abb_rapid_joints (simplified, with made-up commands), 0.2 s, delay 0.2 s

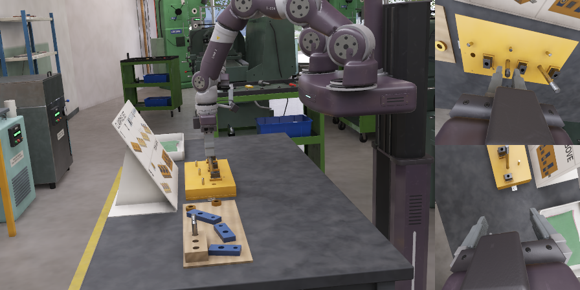R joints 37 27 40 77 31 55 -149, 411 -338 202, 7 48 -87, 100 -3 6, 94. L joints -30 49 20 82 1 29 32, 447 -36 111, 0 -1 -100, 4 -100 1, 24. Torso joints 823. Base. Camera 445 1486 506, -2 -97 -24, -100 3 -6
T_ROB_R: MoveAbsJ [37.4,27.0,40.0,77.1,31.3,55.1,-148.9], v10, fine, tool0;
T_ROB_R: g_MoveTo 93.8;
T_ROB_L: MoveAbsJ [-30.0,49.1,19.9,81.6,0.5,29.0,31.9], v10, fine, tool0;
T_ROB_L: g_MoveTo 24.1;
Set_torso [823.0];
Set_base [0.0,0.0,0.0];

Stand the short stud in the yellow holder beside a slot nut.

T_ROB_R: MoveAbsJ [37.3,27.0,39.9,77.1,31.3,55.1,-148.8], v10, fine, tool0;
T_ROB_L: MoveAbsJ [-24.9,40.8,20.2,87.8,0.6,31.0,26.9], v200, fine, tool0;
Set_base [-0.2,0.0,0.0];
